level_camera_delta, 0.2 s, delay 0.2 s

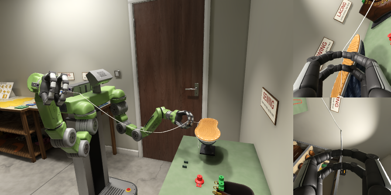R -279 102 553, 67 0 -74, 23 -95 22, 0, tips 18 -7 130, 18 6 130, -18 5 131, -18 -6 130. L 244 409 994, 65 -2 -76, -29 92 -27, 0, tips 18 5 133, 18 -6 133, -18 -5 133, -18 6 133. Base. Camera 1444, -1 24 97, 100 5 0

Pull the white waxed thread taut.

R571548584524489477500t500502498i500497497m500494497r500506497 L504435543440507540500t500495495i500510494m500510494r500490494 B500500500
